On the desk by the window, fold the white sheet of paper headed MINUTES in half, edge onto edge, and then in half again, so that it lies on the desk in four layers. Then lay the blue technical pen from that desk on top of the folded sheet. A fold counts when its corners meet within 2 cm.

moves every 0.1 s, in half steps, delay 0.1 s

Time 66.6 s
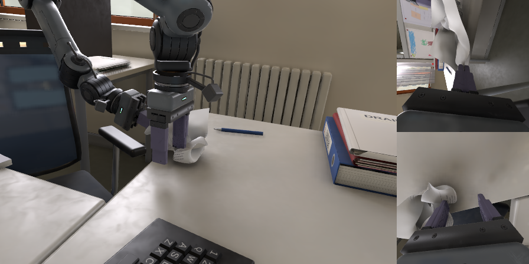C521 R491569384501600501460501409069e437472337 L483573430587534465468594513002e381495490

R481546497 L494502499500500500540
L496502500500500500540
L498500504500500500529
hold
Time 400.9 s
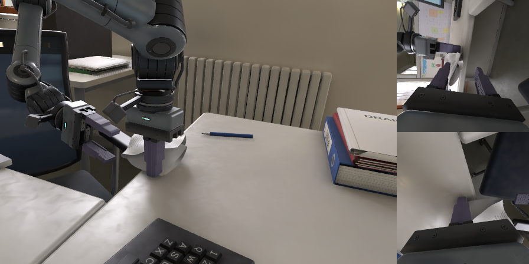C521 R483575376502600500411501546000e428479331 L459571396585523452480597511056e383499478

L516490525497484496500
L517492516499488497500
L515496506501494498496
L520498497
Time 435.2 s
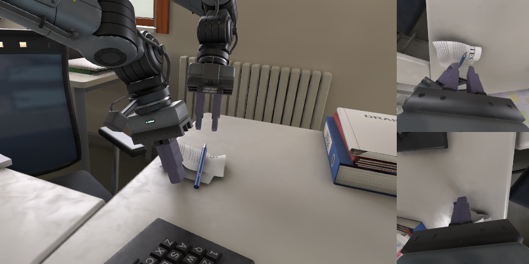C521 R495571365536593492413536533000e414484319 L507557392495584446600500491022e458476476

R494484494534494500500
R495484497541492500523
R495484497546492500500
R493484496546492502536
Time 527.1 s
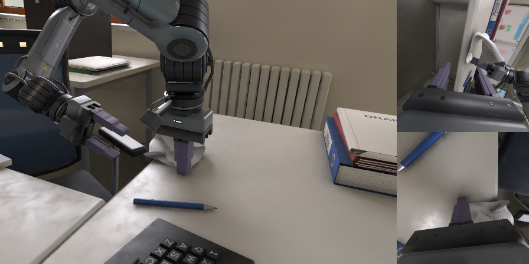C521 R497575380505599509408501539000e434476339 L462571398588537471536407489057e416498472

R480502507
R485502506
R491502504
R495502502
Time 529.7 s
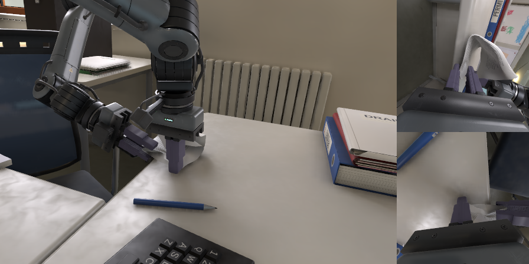C521 R493575381505599509408501539000e431478337 L479574397588537471536407489017e422497470

hold
hold
hold
L498502499
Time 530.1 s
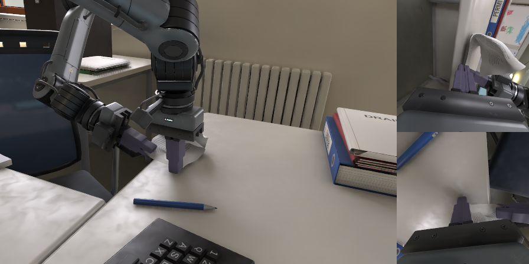C521 R493575381505599509408501539000e431478337 L479574397588537471535407489002e422497470

hold
hold
hold
hold
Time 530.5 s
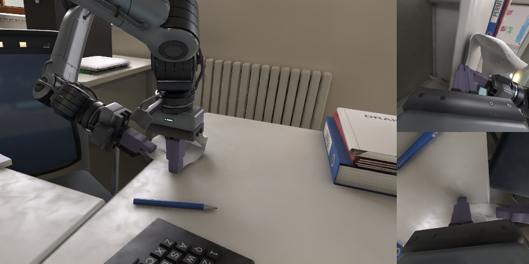C521 R493575381505599509408501539000e431478337 L479574397588537471535407489002e422497470

R498488499
R497476496503500499500
R499466488504504497500
R497464480504510497510
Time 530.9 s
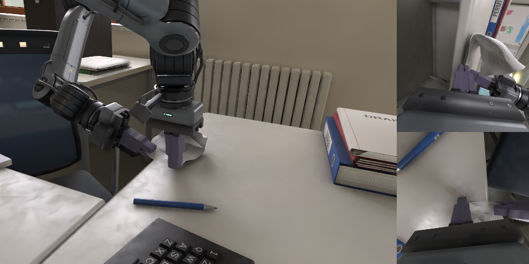C521 R493572381505599510408501540000e430478335 L479574397588537471535407489002e422497470

R497464469507528495507
R498468458510546494510
R497478451510554494500
R499488452508558493504e453514456
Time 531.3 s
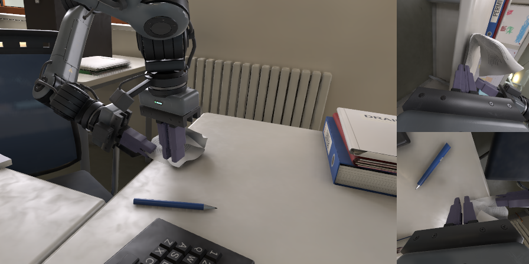C521 R492564373512598513421502562009e423480325 L479574397588537471535407489002e422497470

R500496454506558494500
R501498455504556493513
R503498456505556491500
R503500456505558491506
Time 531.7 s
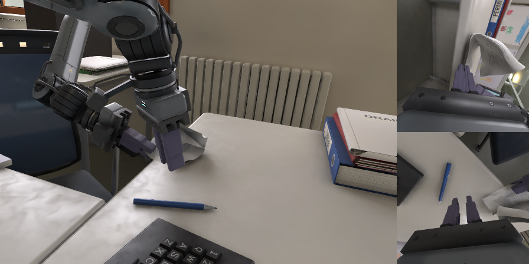C521 R493563363523597510455502589019e413483317 L479574397588537471535407489002e422497470

R505500457503556490500
R504500463504552488500
R505500471503542490500
R502500479502530492500
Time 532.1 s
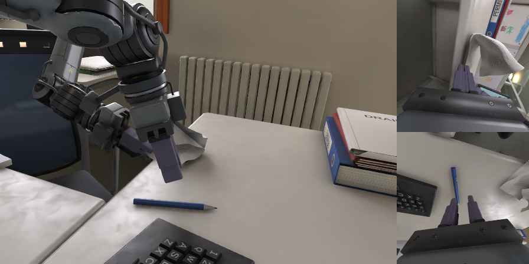C521 R494563354532595501495500600025e404486314 L479574397588537471535407489002e422497470

R504498488500516496500
R500500496499506497503
hold
hold
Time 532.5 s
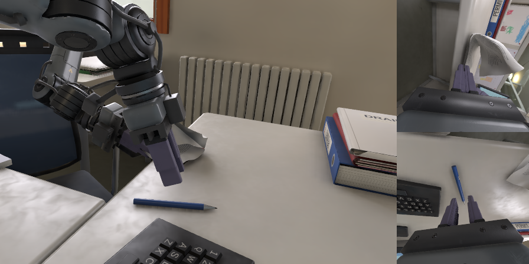C521 R494563352535594498506500600025e401487314 L479574397588537471535407489002e422497470

hold
hold
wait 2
L499492497491500504500
L498482495480500507500
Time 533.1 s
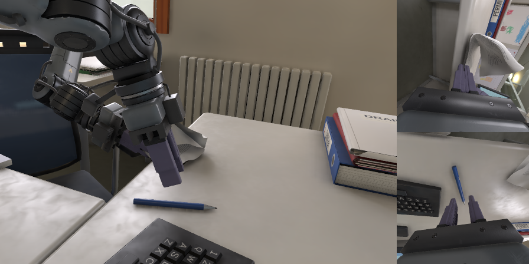C521 R494563352535593498506500600028e401487313 L479574397588537471535407489002e422497470

L501472494467502510500e522492535
L504466493459502509500e524490540
L509460491453500511500e519490540
L511458492449500511500e513492534
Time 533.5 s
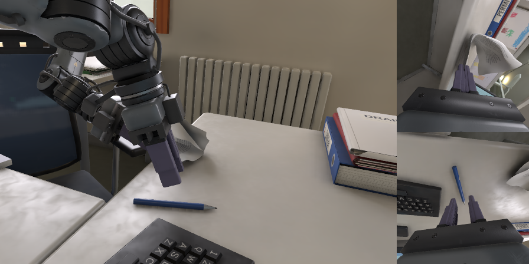C521 R494563352535593498506500600028e401487313 L479568396586535462541409509002e426495477

L515458497445498509500e507494529
L518460501445496509500e502496522
L519464503446494507500e496500512
L520466504446492507500e490502501
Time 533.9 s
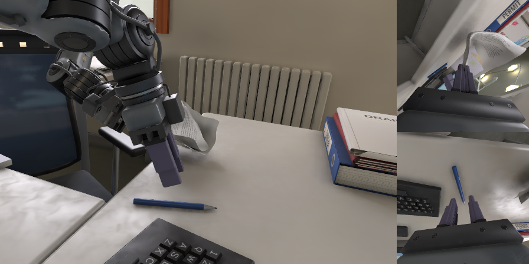C521 R494563352535593498506500600028e401487313 L483559395584524451548424544002e428494484

L521470507448490508500
L524472511447488510500
L525478513446486512500
L523482512446484512500
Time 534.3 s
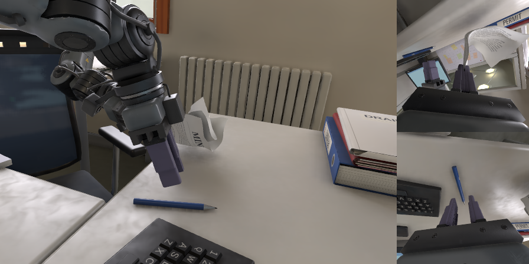C521 R494563352535593498506500600028e401487313 L488552396587510451547452574002e425495483

L522484514448482513500
L521488516449482515500e482508474
L521494520449482518500
L520498522451480519500
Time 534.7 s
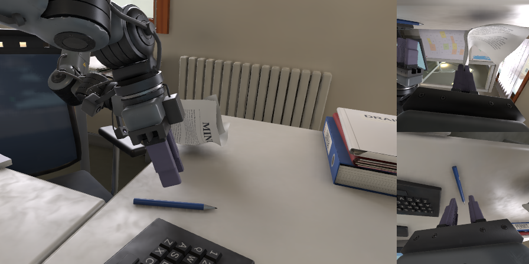C521 R494563352535594498506500600028e401487313 L492549400592501460540490591002e420497478

L514504521452480522500
L507506520451482524500
L506510519455484524500
L507512517461488522500e493502508
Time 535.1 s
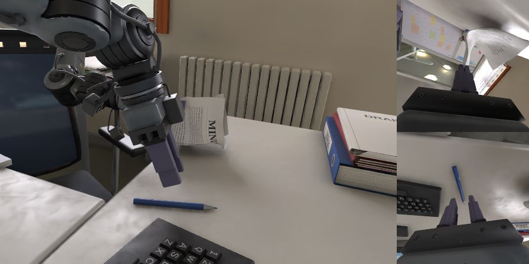C521 R494563352535594498506500600028e401487313 L496549404596504474524531592002e415498476

L504510514469490520500e499500511
L504508509476494514500
L502506505
L500502500496498503500
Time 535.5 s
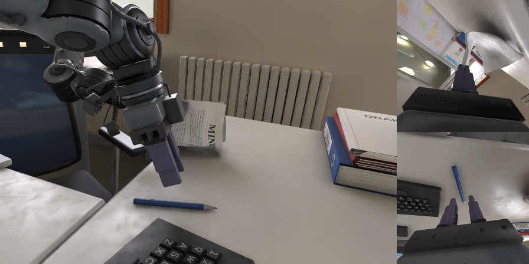C521 R494563352535593498506500600028e401487313 L497552407597512479511555583002e414499477

hold
L501500498500500500500
hold
hold
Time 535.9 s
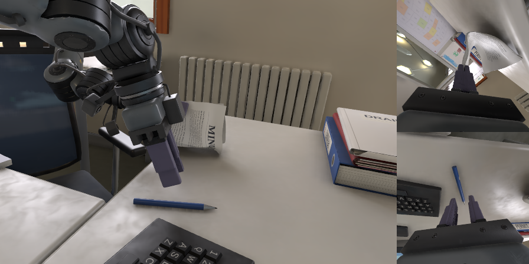C521 R494563352535593498506500600028e401487313 L497552407597512480510556582002e414499477

L502502501494500503500
L505506503486500509500
L508510507481500515500
L508514507476502519500
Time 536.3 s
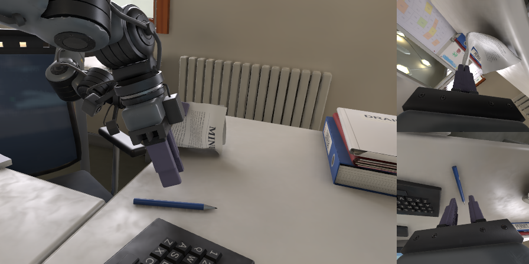C521 R494563352535593498506500600028e401487313 L497553408597514479508560579002e414498479

L511518506471502521500
L512522504470502522500
L511524501469504524500
L509524500469506524500
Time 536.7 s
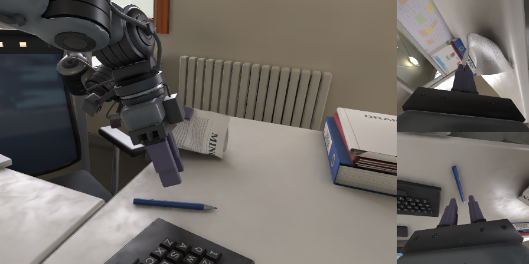C521 R494563352535593498506500600028e401487313 L500556409594524474499576565002e414498484

L509524500470506522500e513492530
L508526498470506522500
L505526496471506525500
L499528497471506525500
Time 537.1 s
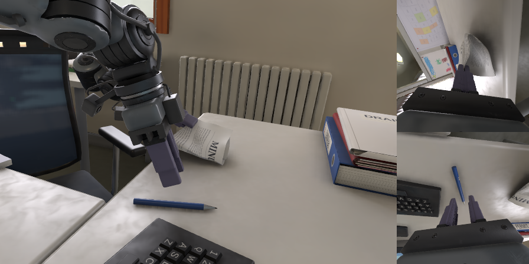C521 R494563352535593498506500600028e401487313 L502562409587532463487588546002e416496490

L497526496471504521500
L498524495474502518500
L498520495478500515500
L498514495484500512500
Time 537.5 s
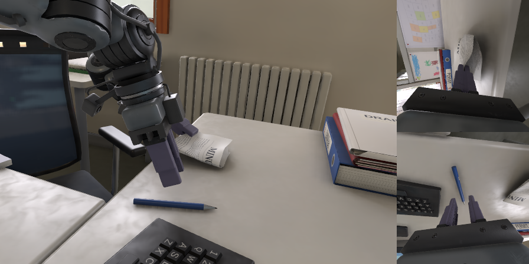C521 R494563352535593498506500600028e401487313 L502568408580537453473592527002e417496492

L497508496493500505500
L498502499497500501500
hold
hold
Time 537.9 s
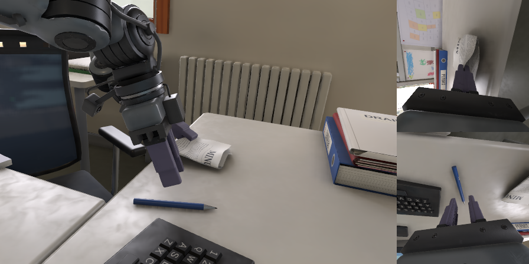C521 R494563352535593498506500600028e401487313 L501569407579537451468593520002e416496492

hold
R502498501499498502496
R503494506495486502500
R505488512490472501489
R508484518485456503500
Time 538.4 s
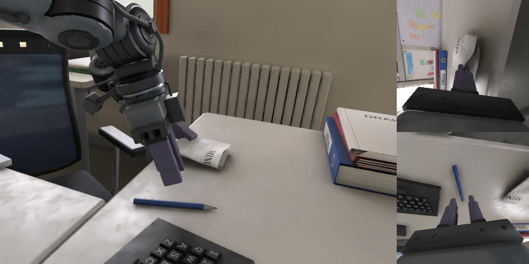C521 R494562353535594498501502600024e402487314 L501569407579537451468593520002e416496492

R512480525482444504493
R513482530479438505500e548474496
R513484530478432504497
R513486530478430504500
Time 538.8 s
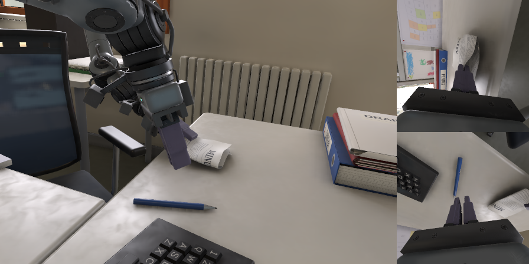C521 R497559358533594499462514591010e410483313 L501569407579537451468593520002e416496492

R512488532477432506495
R516492534479432505500
R516494534479432505500
R514498533479432505500
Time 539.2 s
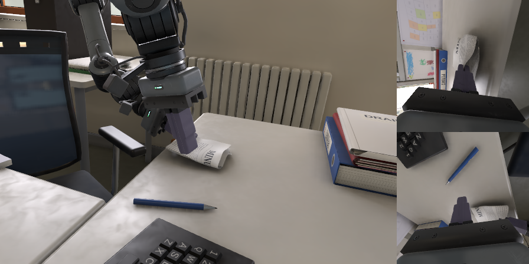C521 R500556365531595500421526556000e421477315 L501569407579537451468593520002e416496491

R514500533480432503500
R514502533480432503500
R516504534482432504500
R518506535482434504500
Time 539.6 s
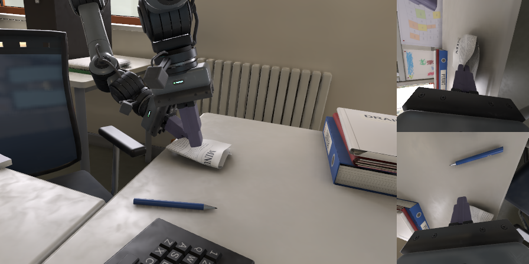C521 R503556372528596500404528505000e430472319 L501569407579537451468593520002e416496491

R516506534482434504500
R515508535482434504500
R515510535484434505500
R517514536485434503500
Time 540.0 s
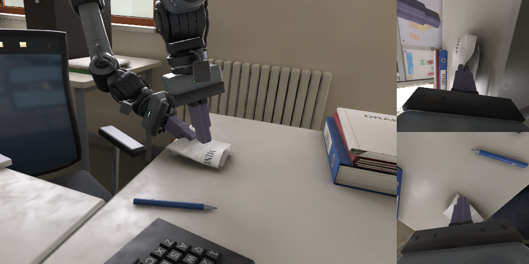C521 R507558379525597500414522453000e439466327 L501569407579537451468593520002e416496491

R518518535485434503500
R514520533485438503500
R515518531487444502500
R512516525491456504500
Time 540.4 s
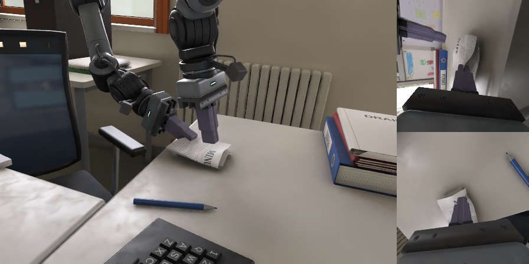C521 R510561387522597500447513416000e446462339 L501569407579537451468593520002e416496491

R509510516492468502500
R504506509496484500500
hold
R498500499500500500500
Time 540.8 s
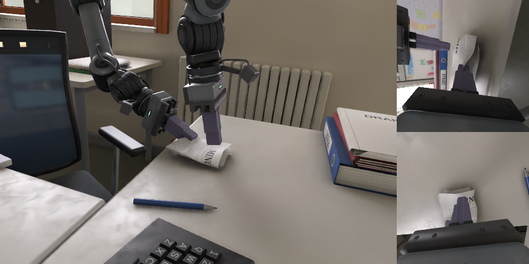C521 R512564391521598500469507405000e448460349 L501569407579537451468593520002e416496492

R500500500
hold
hold
hold
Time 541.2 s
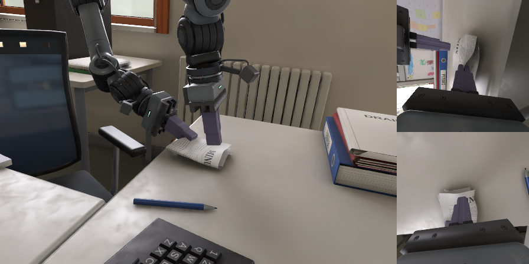C521 R512564391521598500469507405000e448460349 L501569407579537451468593520002e416496492

R500504500
R500510500
R500514500
R498518499
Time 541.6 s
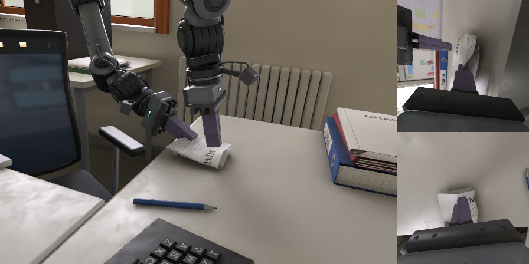C521 R512565391521598500469507405000e447460349 L501569407579537451468593520002e416496492

R498522499
R499522502
R502520501
R500518500
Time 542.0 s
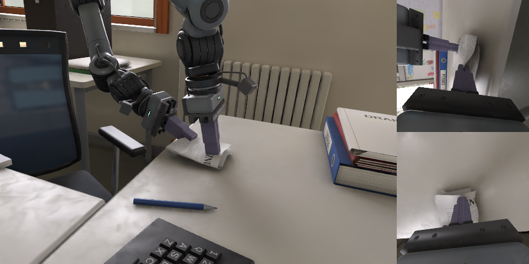C521 R512570391521598500469507405000e446462353 L501569407579537451468593520002e416496492

R500516500
R498512499
hold
hold
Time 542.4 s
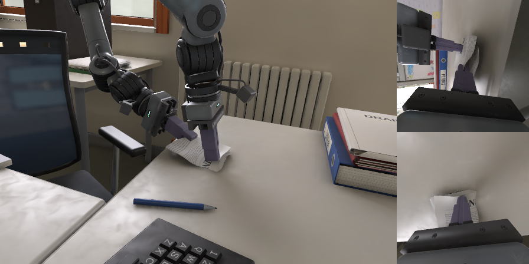C521 R512573391521598500469507405000e445463357 L501570407579537451468593520002e416496492

hold
R502490501
R502478501
R501464498
R499456497
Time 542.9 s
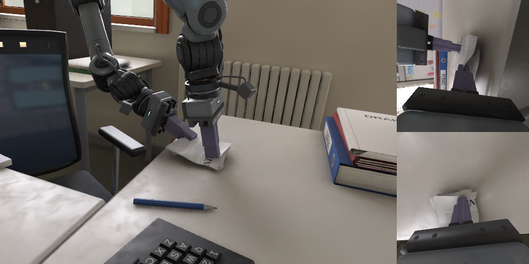C521 R512571391521598500469507405000e446462354 L501569407579537451468593520002e416496492

R501460498
R500472500
R499486502
hold
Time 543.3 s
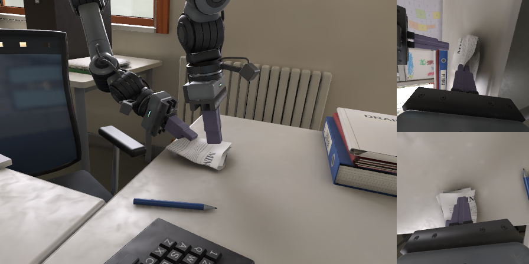C521 R512562391521598500469507405000e448459347 L501569407579537451468593520002e416496492

hold
hold
hold
Re506502494 L501498498e506506510
Re507506488 Le507514517
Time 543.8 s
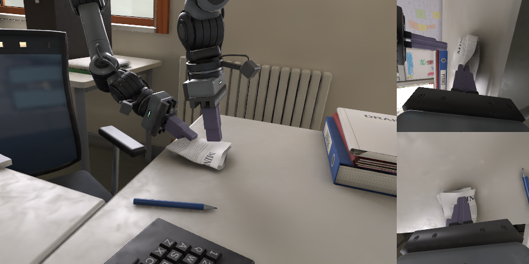C521 R512562391521598500469507405000e448459347 L501569407579537451468593520002e416496492

Re506512485 Le503518520
R500498500e505516482 Le500520521
Re505520482 Le499526522
Re506522481 Le498528524
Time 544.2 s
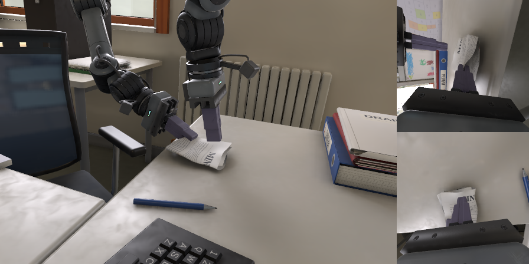C521 R512562391521598500469507405000e449462344 L501569407579538451468593520002e417500495

Re506522481 Le501532523
R500498500e507522483 Le501532523
Re506524485 Le501532523
Re505524487 Le502532522
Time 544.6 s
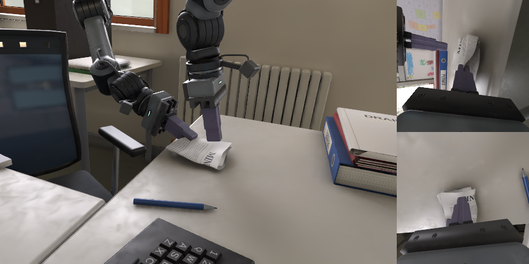C521 R512562391521598500469507405000e451467340 L501569407579538451468593520002e417507500

Re507522488 L500500500e501532519
Re506520489 Le500528516
Re504520493 L500500500e501526514
Re503516495 Le501522512
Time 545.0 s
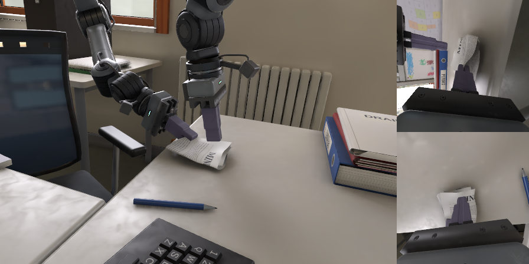C521 R512562391521598500469507405000e452472337 L501569407579537451468593520002e418513505

R500502500e503512495 Le501518510
Re502510496 L500502500
hold
hold
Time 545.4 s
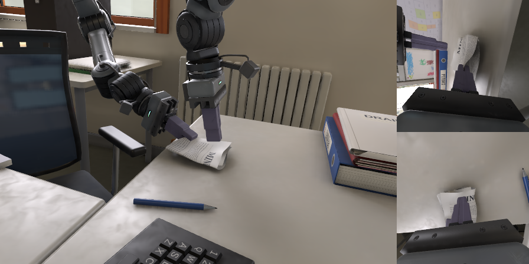C521 R512562391521598500469507405000e453475336 L501569407579537451468593520002e418518507

hold
hold
R502502501 L498502495
R506502501501500503500 L496500486500502500500
R508504502503498504500 L495500479
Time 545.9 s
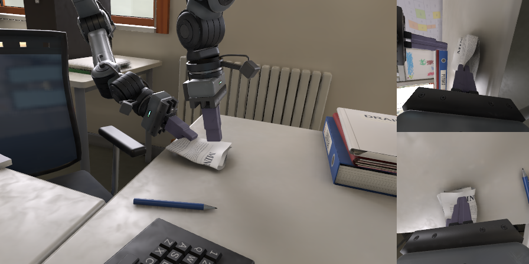C521 R512562391521598500469507405000e453475336 L501569407579537451468593520002e418518506

R510502503503498504500 L494500477
R511504501502500505500 L492502473500502500500
R512504504502500505500 L491502470
R512504507502500505500 L494500469500502500500
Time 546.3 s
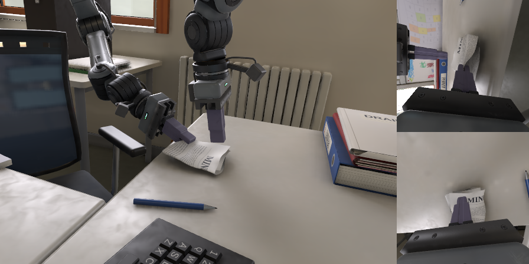C521 R514563391517598502470507405000e453474339 L500569402578537450469593520002e418519503

R512502504502500505500 L494500469
R512502502 L493500471499502502500
R511504501503500504500 L493500476
R507504504 L494500481500502500500
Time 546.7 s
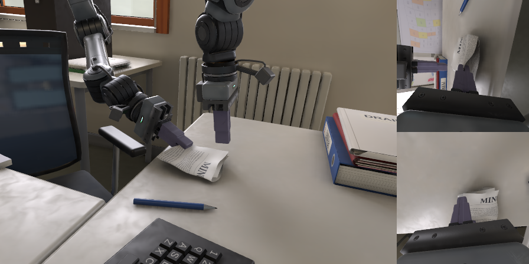C521 R517563392514599503470507405000e454473344 L498569395577537448469593521002e418521498

R505502503501500503500 L496502486
L498500492
hold
hold
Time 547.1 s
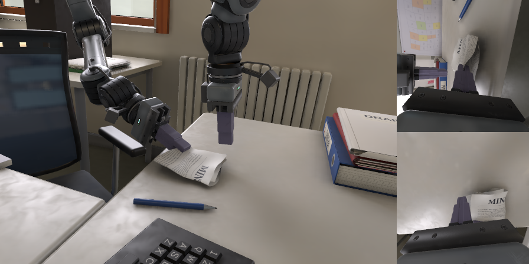C521 R518564393512599504469507405000e455473348 L498569392577537448469593521002e418522496

hold
R501506498499500502500
R501510498
R498514499499500502500
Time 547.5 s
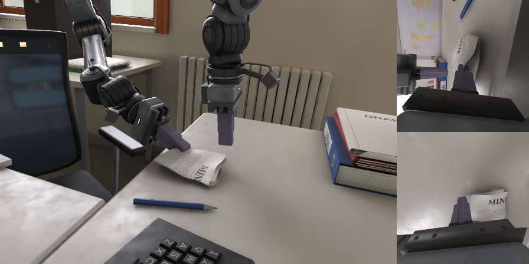C521 R518565393511599504469507405000e455473348 L498569392577537448469593521002e418522496

R499518497499500502500
R499522497500500504500
R501524498500500504500
R501524498498500504500
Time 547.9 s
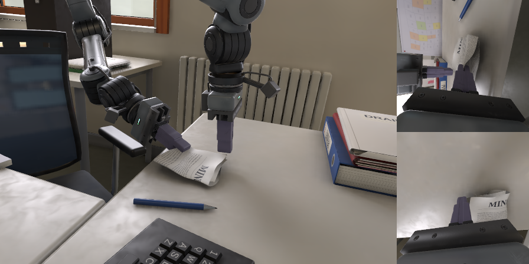C521 R518569392508600503469506405000e455474352 L498569392577537448469593521002e418522496

R501524498498500504500
R500522500498500504500
R500520500
R497518501499500502500
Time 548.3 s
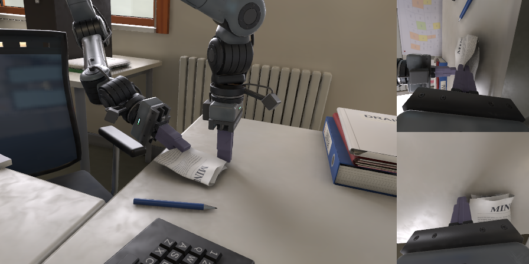C521 R518574392506600502469504405000e453475362 L498569392577537448469593521002e418522496

R498512499
R500506500e491498545
hold
hold
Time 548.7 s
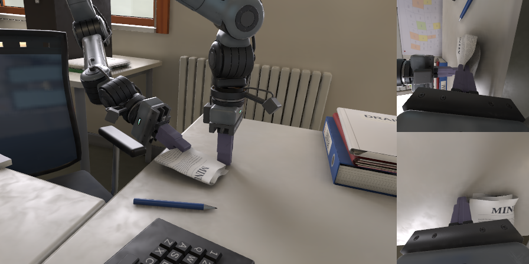C521 R518575392505600502469503405000e452474371 L498569392577537448469593521002e418522496

hold
hold
L497502501
L495502502
